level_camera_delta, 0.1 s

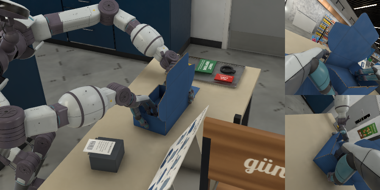R -17 1042 1295, 38 91 -16, 45 -4 89, 32, tips 23 31 152, 30 83 153, 6 85 154. L 97 1044 1491, -44 39 -81, -87 5 50, 119, tips 14 27 146, 35 -158 138, 6 -153 149. Base. Camera 1084, -3 57 82, 100 4 0

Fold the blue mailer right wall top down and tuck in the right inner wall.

R499505499500499499483t500504500i500496500m500499500 L500501500501500501500t501490505i499505504m499506502 B500500500
